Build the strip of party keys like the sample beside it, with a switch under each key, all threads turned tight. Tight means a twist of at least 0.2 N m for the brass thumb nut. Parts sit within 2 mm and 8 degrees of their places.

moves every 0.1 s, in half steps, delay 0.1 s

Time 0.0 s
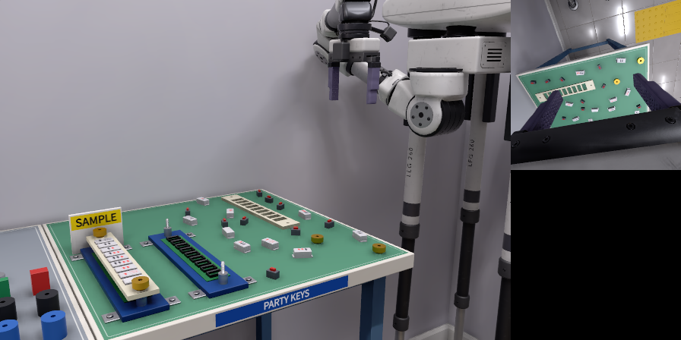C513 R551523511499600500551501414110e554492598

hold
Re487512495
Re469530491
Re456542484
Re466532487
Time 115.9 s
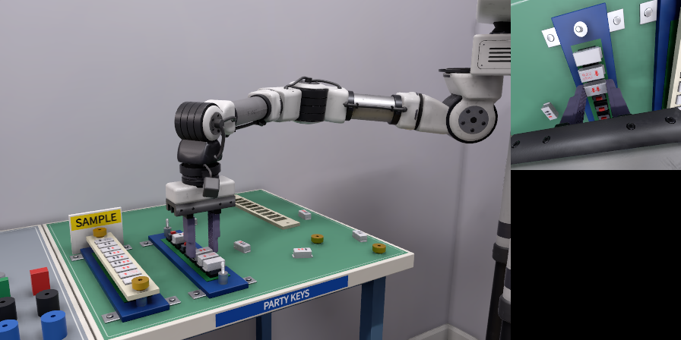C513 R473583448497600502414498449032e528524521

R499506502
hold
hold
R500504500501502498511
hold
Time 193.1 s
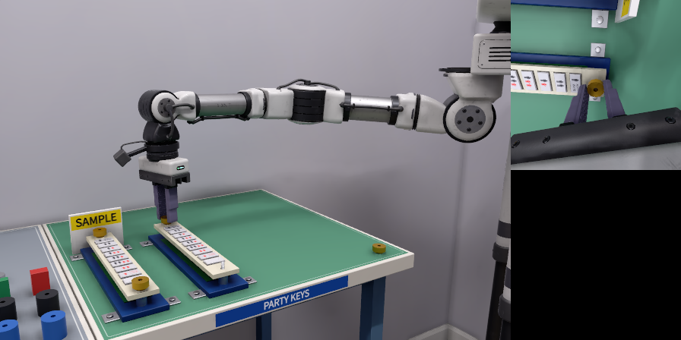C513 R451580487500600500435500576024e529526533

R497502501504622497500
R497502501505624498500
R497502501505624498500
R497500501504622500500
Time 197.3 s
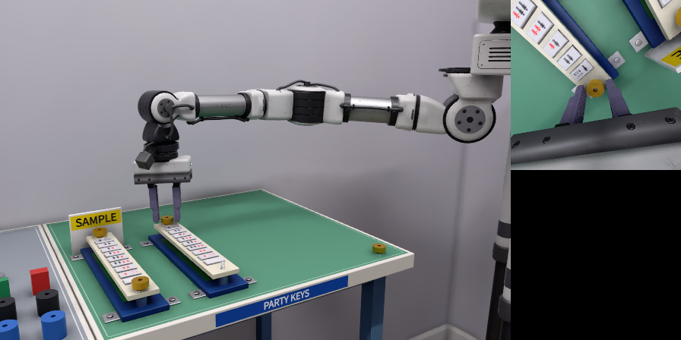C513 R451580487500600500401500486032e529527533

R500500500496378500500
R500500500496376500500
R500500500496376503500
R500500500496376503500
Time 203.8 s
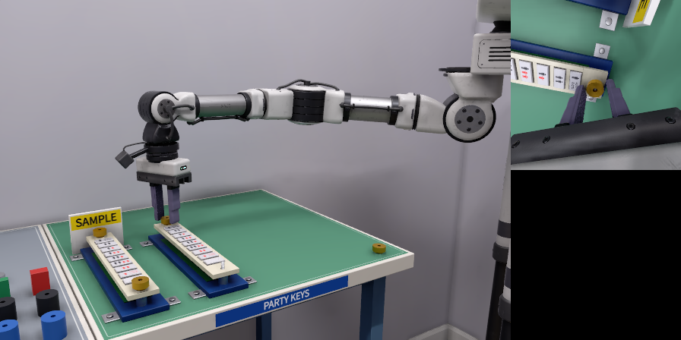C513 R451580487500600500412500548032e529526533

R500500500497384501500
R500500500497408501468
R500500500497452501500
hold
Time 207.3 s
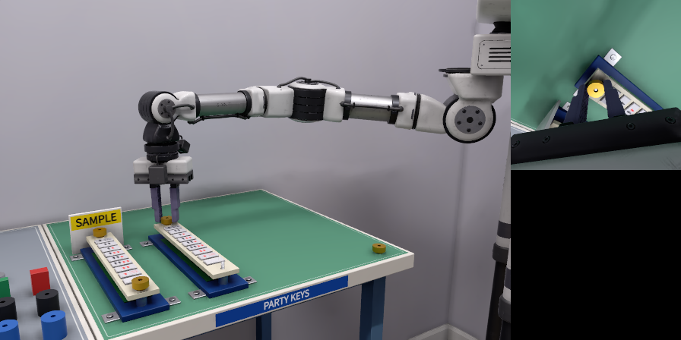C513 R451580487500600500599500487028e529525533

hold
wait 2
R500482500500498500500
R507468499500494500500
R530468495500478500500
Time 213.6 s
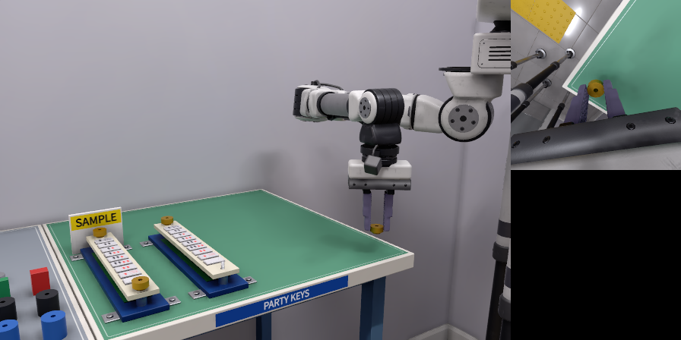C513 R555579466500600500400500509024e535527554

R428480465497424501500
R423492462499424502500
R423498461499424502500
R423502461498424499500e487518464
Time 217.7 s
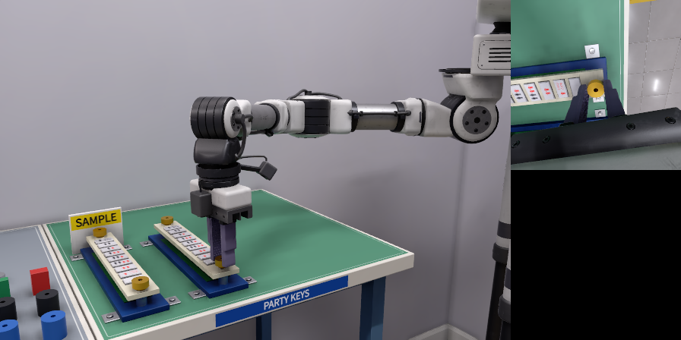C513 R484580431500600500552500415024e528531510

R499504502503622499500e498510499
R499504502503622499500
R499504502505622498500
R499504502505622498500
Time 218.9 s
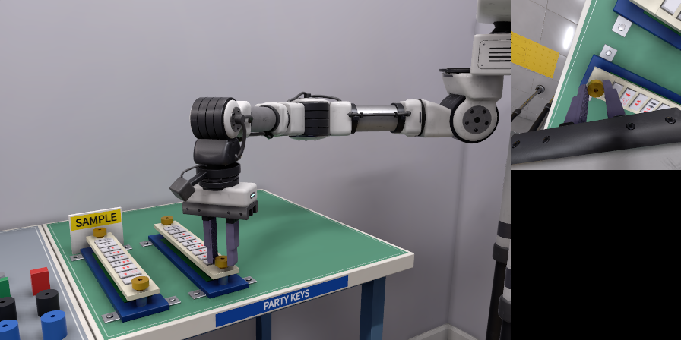C513 R484580431500600500411500547024e528532510

R499504502504622500500e500508500
R499504502505622498500
R499504502505622498500
R499504502504622500500
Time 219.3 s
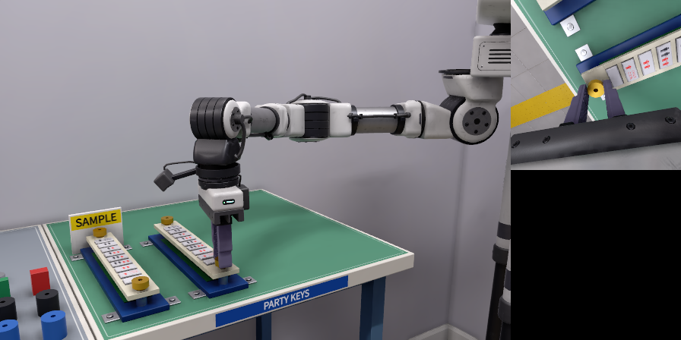C513 R484580431500600500479500598024e528533510

R499504502504622500500
R499504502504622500500
R499504502505622498500
R499504502505624498500
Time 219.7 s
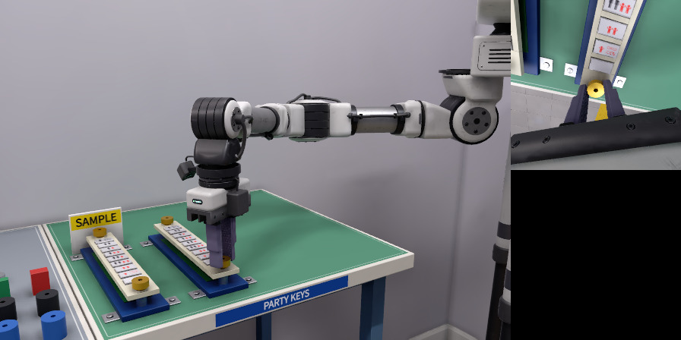C513 R484580431499600499561501579024e527533510

R499502502505624498500
R499502502505622498500
R499502502504614497500
R499502502503574499500
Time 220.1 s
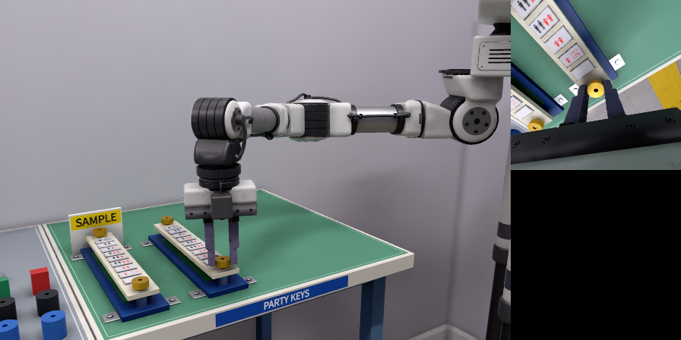C513 R484580431499600500600501504024e528533510

hold
R499502502501504498500
hold
R499502502501500498510
R499502502501500498508
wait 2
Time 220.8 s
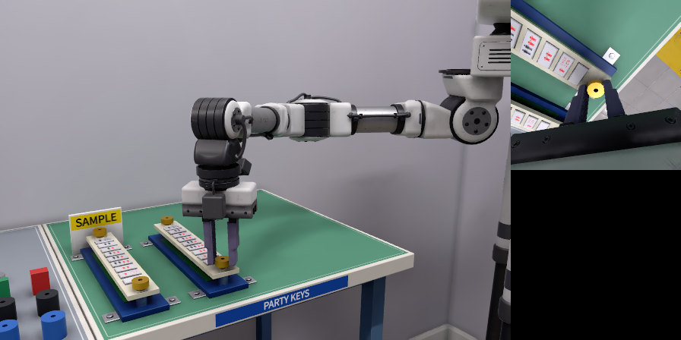C513 R484580431499600500598500481024e527533510

hold
hold
R501500498500492500500
R501500498498450499500
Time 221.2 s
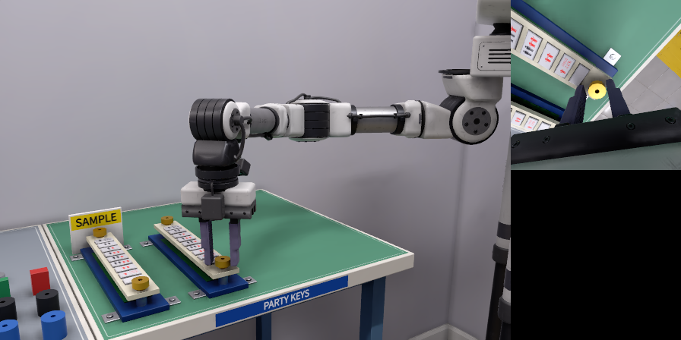C513 R484580431500600500598500481032e528533510

R500498500497406501500
R500498500497382501500
R500498500497378501500
R501500498497376501500
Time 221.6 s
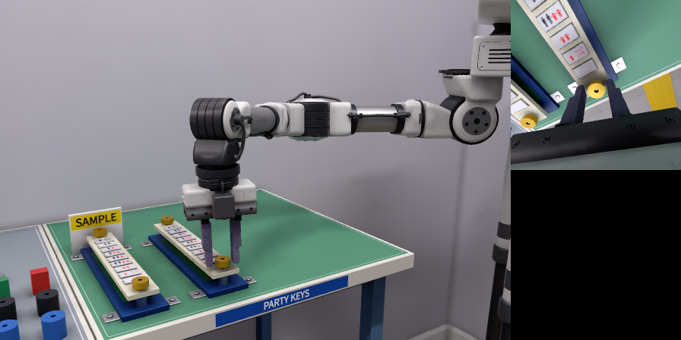C513 R484580431500600500593500536032e528532510

R500500500497376501500
R500500500497376501500
R500498500496378500500
R500498500496378500500e498512499
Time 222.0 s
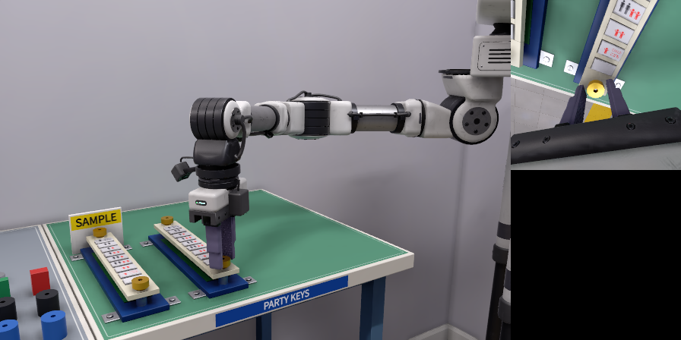C513 R484580431500600500531500595032e528531510

R500498500497376501500
R500502500497376501500
R500500500497378501500
R500500500497378501500
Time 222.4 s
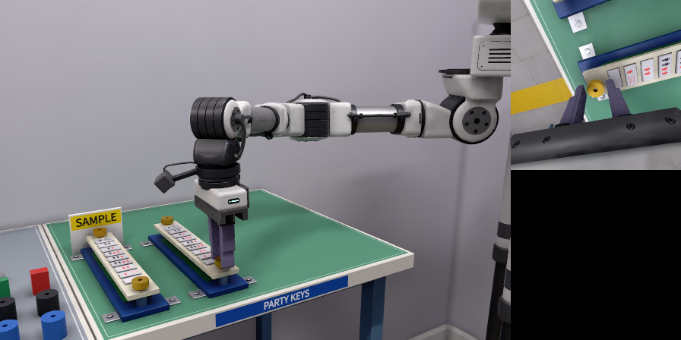C513 R484580431500600500446500584032e528533510

R500500500497376501500
R500500500498376499500
R500500500498376499500
R500500500496376500500
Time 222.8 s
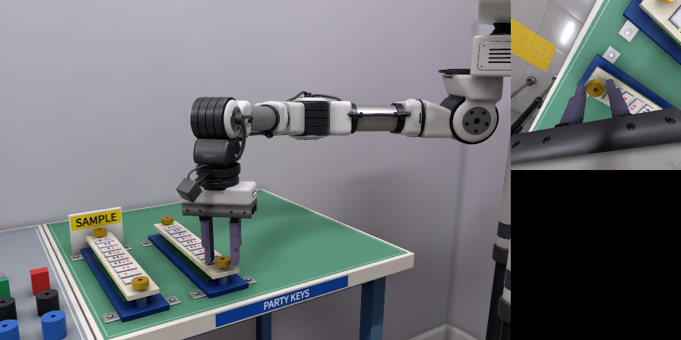C513 R484580431500600500401500511032e528532510

R500500500496378500500
R499500502496378500500
R500500500497378501500
R500500500497376501500
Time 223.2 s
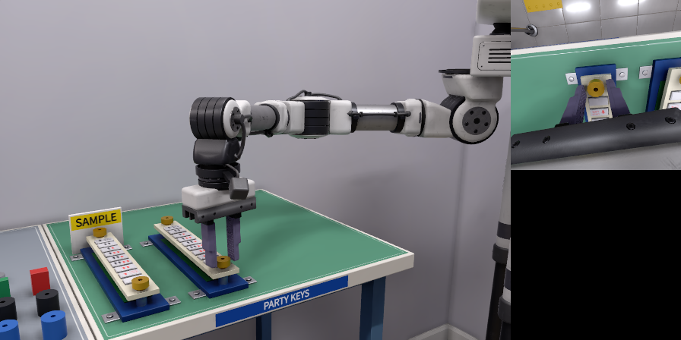C513 R484580431500600500428500430032e528531510

R501500498497376501500e499506497
R500500500496376500500
R500500500497378501500
R500502500497378501500
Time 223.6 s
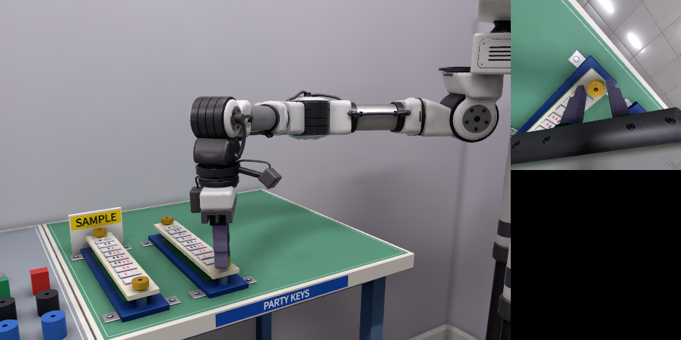C513 R484580431500600500509500400032e527532510

R501500498497384501468
R500500500498426499500
R499500502500472500500
hold
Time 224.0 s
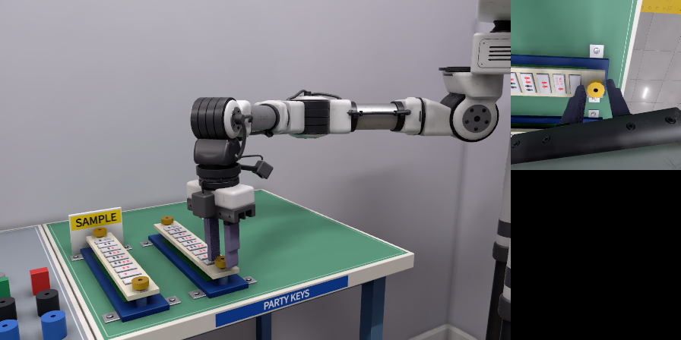C513 R484580431500600500574500433032e527531510

R500500500
R500500500500500500500
R500500500500508500500
R500500500502548501500
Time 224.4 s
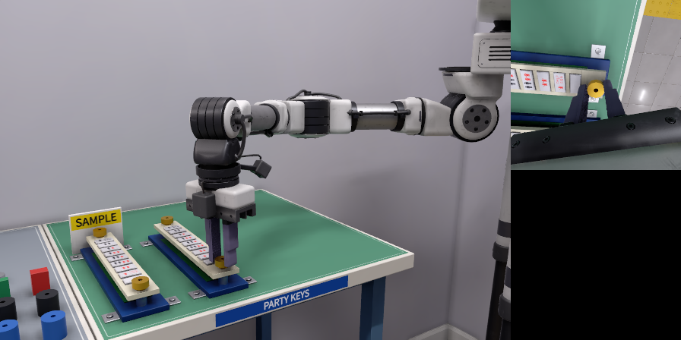C513 R484580431500600500576500435024e528531510

R500500500503594499500
R499500502503618499500
R499500502504622500500e499508497
R499500502504624500500
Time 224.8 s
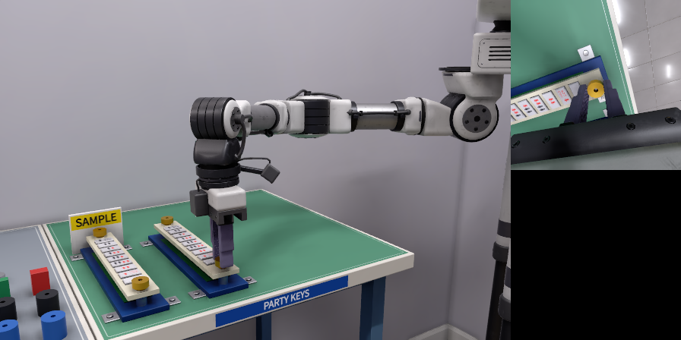C513 R484580431500600499530499405024e527531510

R499500502504624500500
R499500502504624500500
R499500502505622498500
R499500502505622498500
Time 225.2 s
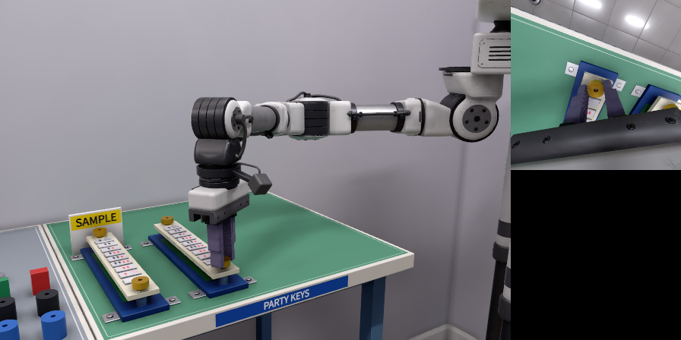C513 R484580431499600499445499416024e527532510

R499500502505624498500
R499500502505624498500
R499500502504624497500
R499500502504622497500e499506497
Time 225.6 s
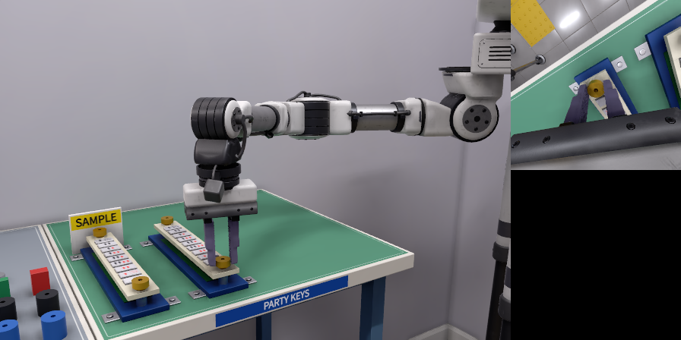C513 R484580431499600500401499489024e527532510

R499500502504622497500
R499500502504624497500
R499500502504624500500
R499500502504624500500
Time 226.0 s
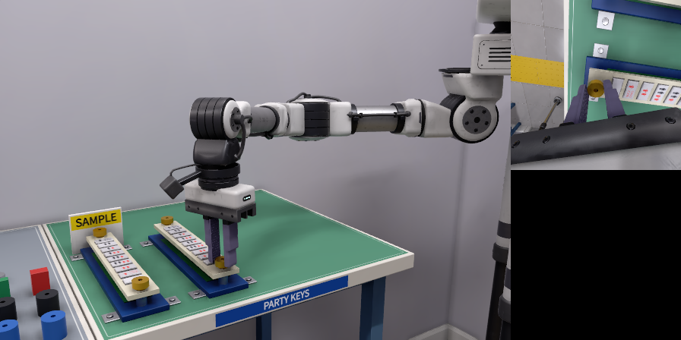C513 R484580431500600500429500570024e528532510

R499500502504624500500
R499500502504622500500
R499500502504622500500
R499500502505624498500
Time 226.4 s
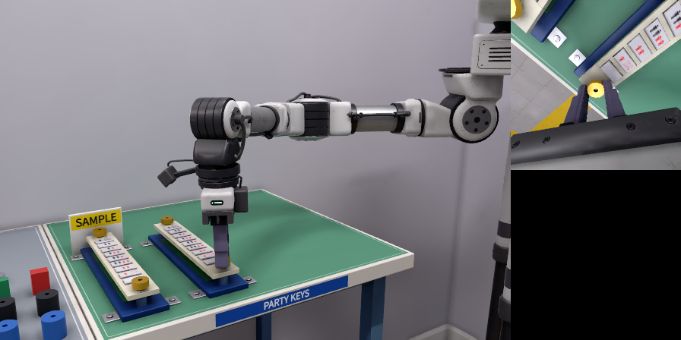C513 R484580431500600499509501600024e527532510

R499500502505624498500
R500500500505622498500
R500500500505622498500
R500500500505624498500e498522495
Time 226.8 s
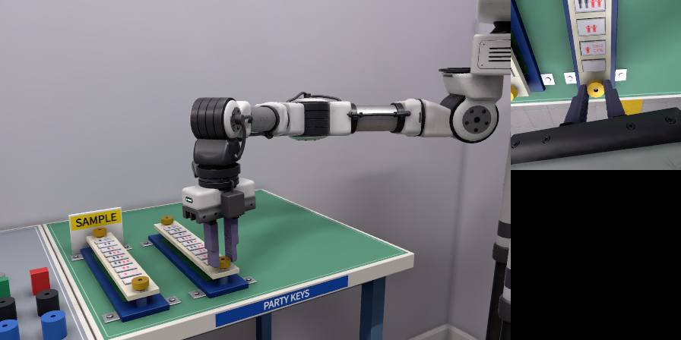C513 R484580431500600499583501556024e527532510

R499500502503616499500
R499500502503574499500
R500500500501530498500
hold
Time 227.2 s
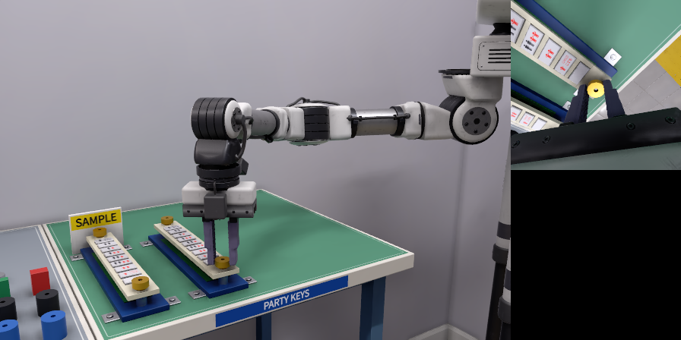C513 R484580431499600500599500485024e528535510

hold
R499500502501498498510
R499500502501498498508
hold
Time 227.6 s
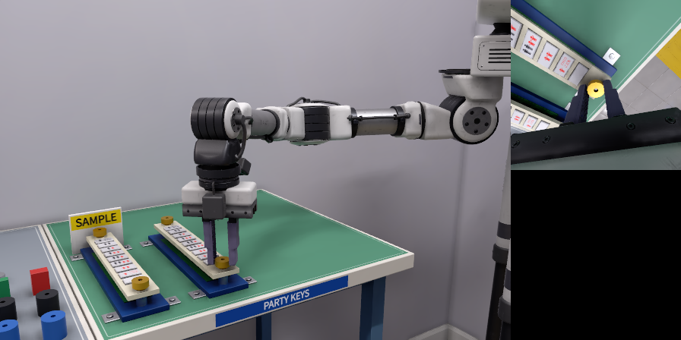C513 R484580431500600500598500482024e528535509

R500500500
R501500498500492500500
R501500498497452501500
R500500500497406501500
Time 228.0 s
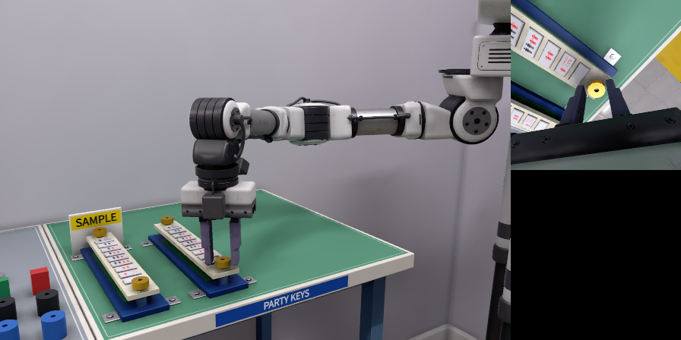C513 R484580431500600500599500488032e528535509

R500500500497382501500
R501500498497378501500
R500500500497376501500
R500500500497376501500
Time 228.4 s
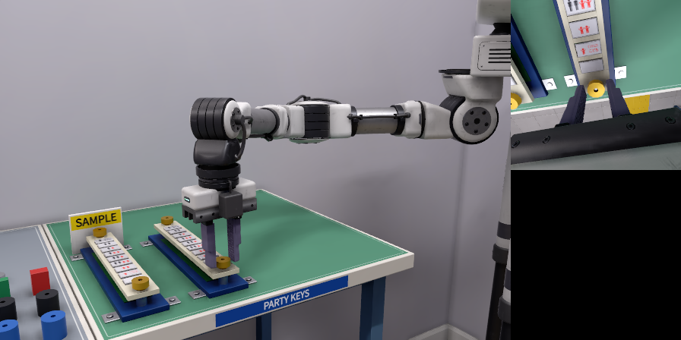C513 R484580431500600500576500565032e528534510

R500500500497376501500
R500500500497378501500
R500500500498378499500
R500500500498376499500
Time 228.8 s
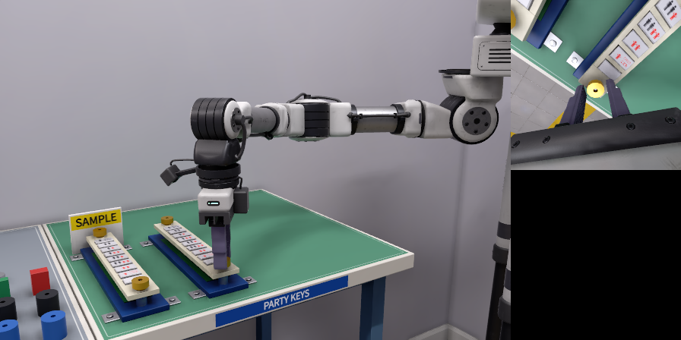C513 R484580431500600500498500600032e528533510

R500500500496376500500
R500500500496378500500
R500500500497378501500e499504502
R500500500497376501500
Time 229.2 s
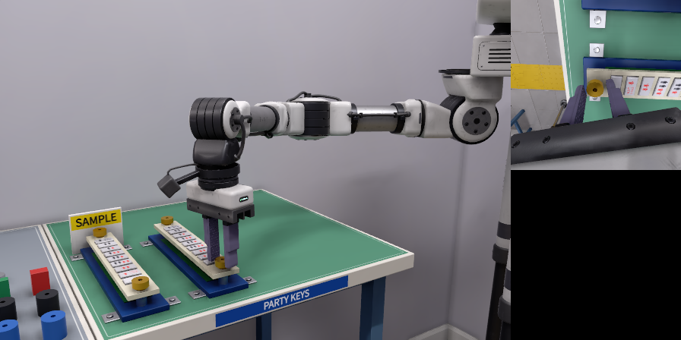C513 R484580431500600500421500562032e528532510

R500500500497376501500
R500500500497376501500
R500500500496376500500
R500500500496378498500
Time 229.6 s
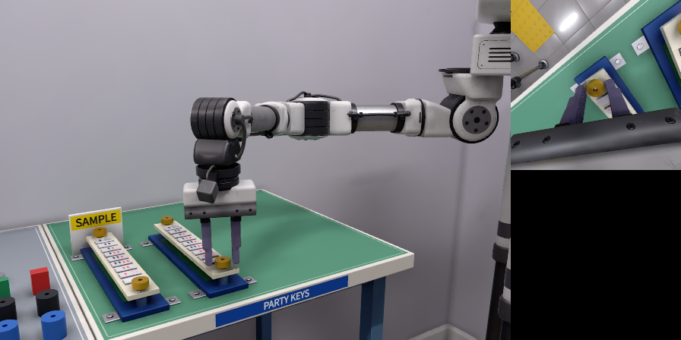C513 R484580431500600500403500477032e528532510

R500500500497378501500
R501500498497376501500
R500500500497376501500
R500500500497378501500
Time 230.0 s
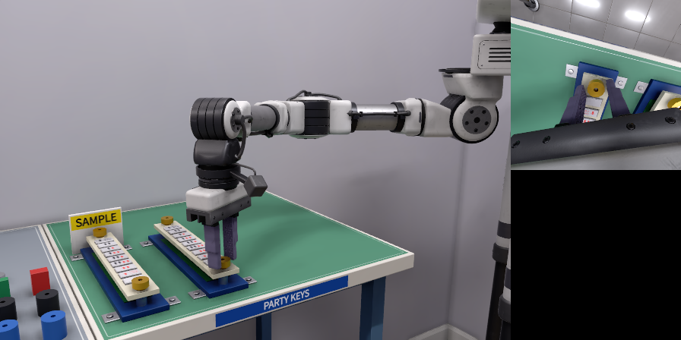C513 R484580431500600500456500410032e528531510

R500500500497378501500
R500500500497376501500
R500500500498376499500e501506498
R500500500498386499468
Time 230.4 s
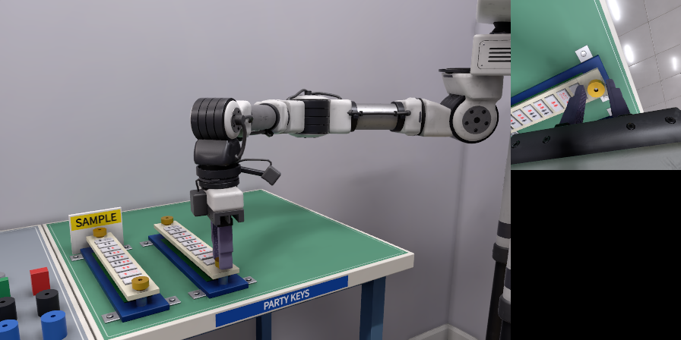C513 R484580431499600500542500409032e528531510

R500500500498426499500
hold
hold
R500500500500500500500
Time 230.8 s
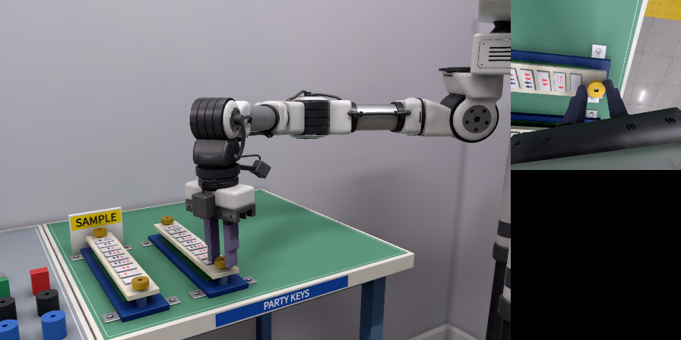C513 R484580431500600500576500435025e528531510

hold
R500500500500508500500
R500500500500550500500
R500500500502594501500
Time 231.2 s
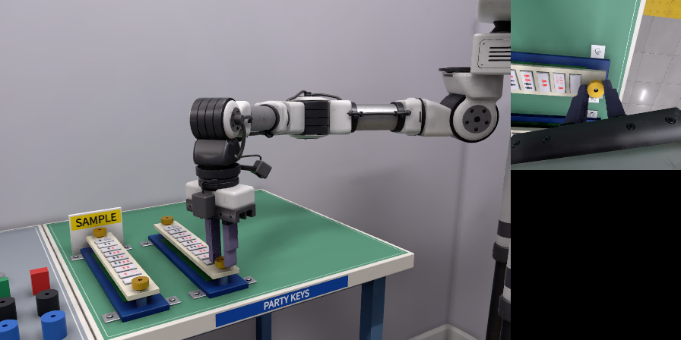C513 R484580431500600500573500431024e528531510

R500500500503618499500
R499500502504622500500
R499500502504624500500
R499500502505624498500e500506496
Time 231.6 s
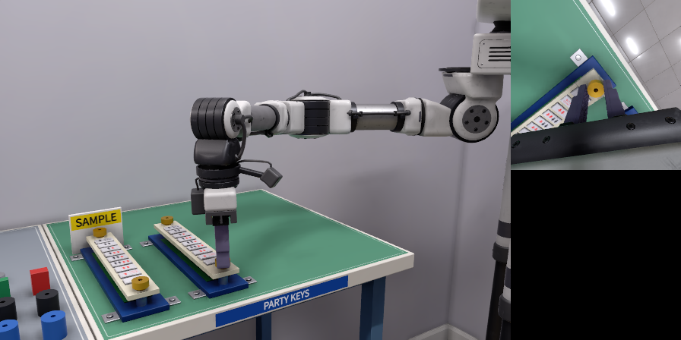C513 R484580431500600499498499400024e527531510

R499500502505622498500
R499500502505622498500
R499500502504624500500
R499500502505624498500
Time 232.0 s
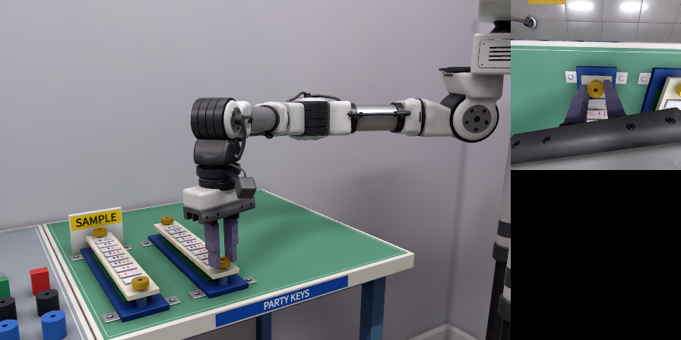C513 R484580431500600499422499438024e527532510

R499500502505624498500
R499500502505624498500
R499500502504624497500e499506497
R499500502504622497500
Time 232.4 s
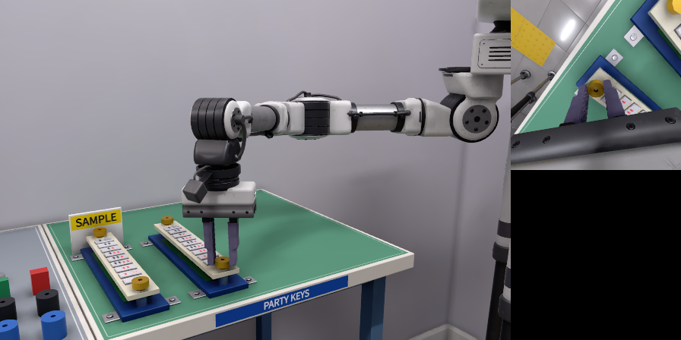C513 R484580431500600500402500522024e528532510

R499500502504622497500
R499500502504624500500
R501500503504624500500
R501500503504624500500
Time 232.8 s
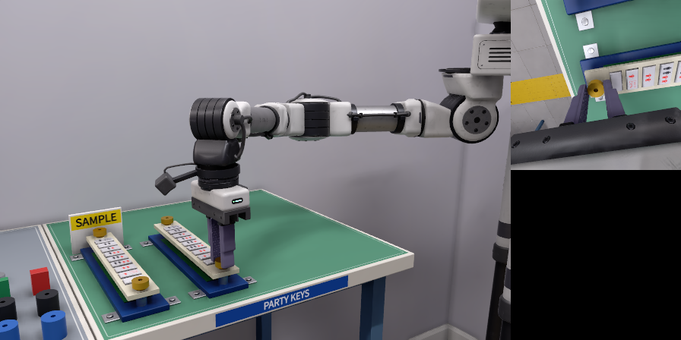C513 R484580431500600499455500589024e528532510

R501500503505624498500
R499500502505622498500
R499500502505622498500
R500500500505624498500
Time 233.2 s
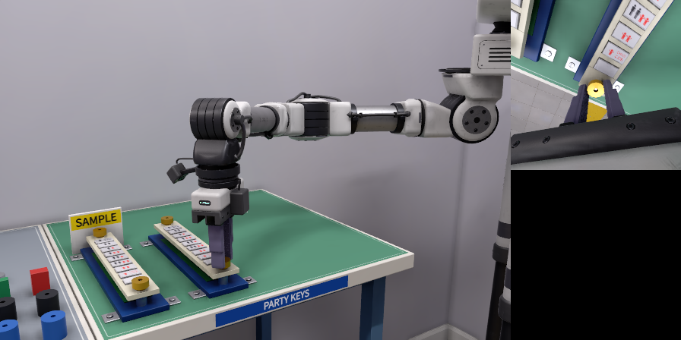C513 R484580431500600499541501591024e527532510

R500500500505624498500
R500500500505624498500
R500500500505622498500
R500500500504614497500
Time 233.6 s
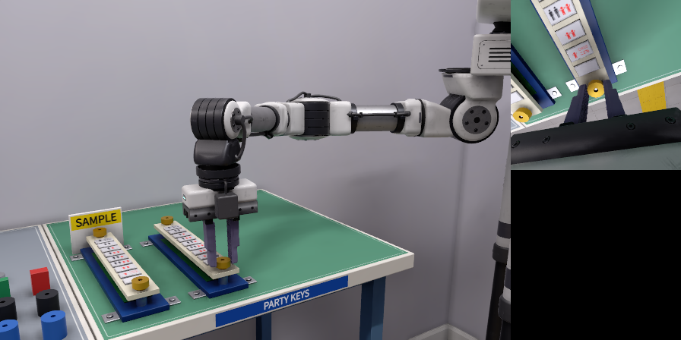C513 R484580431500600500597500526024e527532510

R500500500503574499500
R500500500501530498500
hold
R500500500500500500500
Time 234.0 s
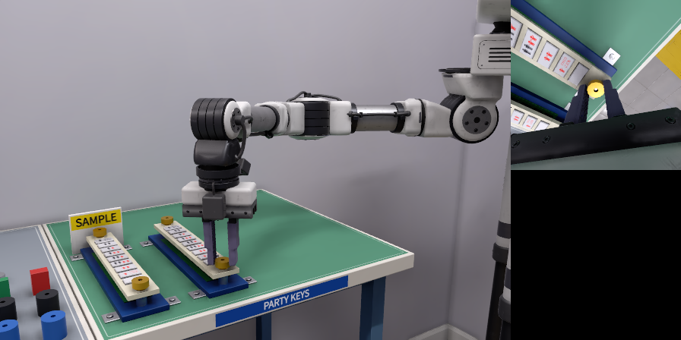C513 R484580431500600500598500482024e527532510

hold
hold
R500500500500500500510
R500500500500500500508
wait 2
R500500500500492500500
